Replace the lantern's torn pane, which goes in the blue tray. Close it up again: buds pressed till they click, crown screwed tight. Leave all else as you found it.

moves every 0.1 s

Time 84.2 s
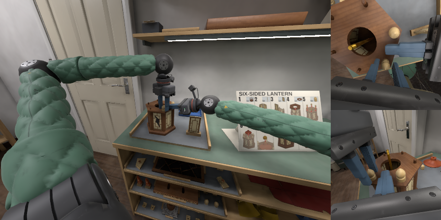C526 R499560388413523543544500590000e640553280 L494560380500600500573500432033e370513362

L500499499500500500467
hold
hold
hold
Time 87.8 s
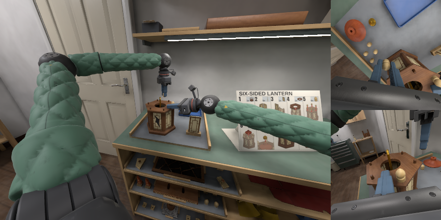C526 R498559388413523543544500590000e640553280 L493561432500600499545499410019e383507370

L500554515501508500500
L500555509501508500500
L499555506501508500500
L499553503500507499500
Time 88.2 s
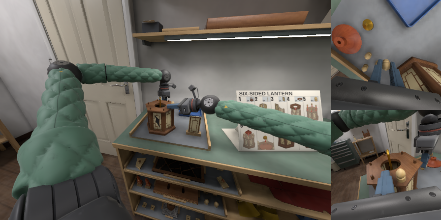C526 R498559387413523543544500590000e640553279 L493584436499600500534500406019e384514374

L500549501500506499500
L500537499
L500521499
L500507499
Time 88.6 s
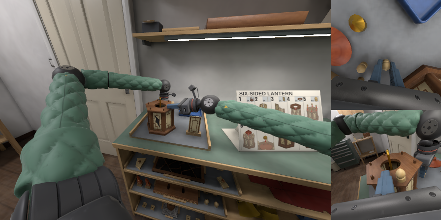C526 R499559387413523543544500590000e640552279 L493598437500600500530500405019e384519376

L500501498500500500514
hold
hold
hold
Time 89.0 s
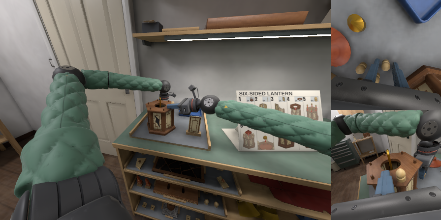C526 R499559387413523543544500590000e640553279 L494598436500600500530500405033e384520376

hold
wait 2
L499482499
L500466499500499500500
L501454497501493500500
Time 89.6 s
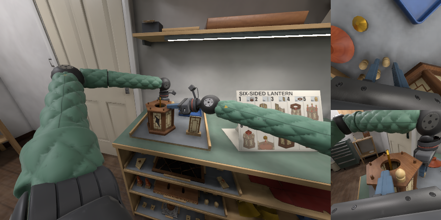C526 R499559387413523543544500590000e640552279 L493592436500600500530500405033e384518375

L501452495500487500500e505484497
L501450492500483500500e505482496
L502452489500482500500e505480495
L504455484500481500500e506478494
